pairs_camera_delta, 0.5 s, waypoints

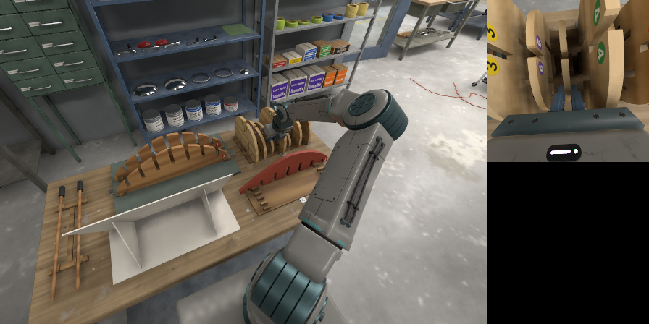R 121 -101 1003, -17 35 92, 91 -31 28, 11. Base. Camera 1610, 0 -67 -74

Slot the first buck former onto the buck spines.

position x=+0 y=-43 z=-47 grip=-11
